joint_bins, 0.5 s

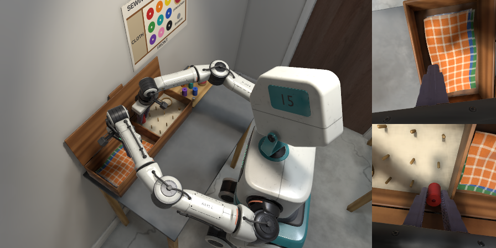R joints 104 14 -99 58 -89 84 -123, 644 -121 86, 25 -6 -97, 24 97 0, 28. L joints 104 8 -89 46 99 -102 -65, 591 95 131, 0 0 -100, 97 -24 0, 0. Torso joints 205. Base. Camera 200 529 1107, 19 -55 -81, -94 -34 1

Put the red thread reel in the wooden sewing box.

125 129 127 130 126 125 130 49 128 128 128 128 128 128 128 0 128 128 128 128
